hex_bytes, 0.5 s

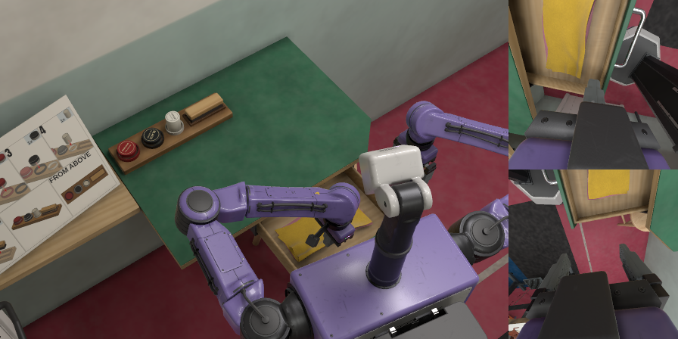R 382 1439 981, -1 100 0, -58 -1 82, 94. L 164 1502 805, -5 100 7, 57 8 -82, 0. Base. Camera 2368, -2 82 57, 100 2 0

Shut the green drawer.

7F37EA7FD7FA803800000AB2BEA9A67398107FFFFF800800800
